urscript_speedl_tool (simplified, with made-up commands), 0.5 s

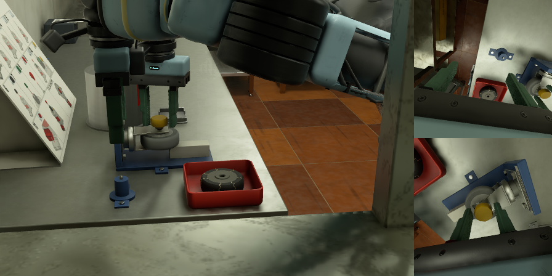R -93 367 1045, -1 100 0, -98 -1 18, 41. L -137 296 827, 0 100 0, -11 0 99, 92. Camera 451, 0 36 93, 100 1 0

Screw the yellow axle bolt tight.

right: speedl(in_tool([-0.001, 0.000, 0.000, 0.00, 0.00, -1.99]), a=5)
right: rq_move(160)
left: speedl(in_tool([0.000, 0.000, 0.000, 0.00, 0.00, 0.00]), a=5)
left: rq_move(41)
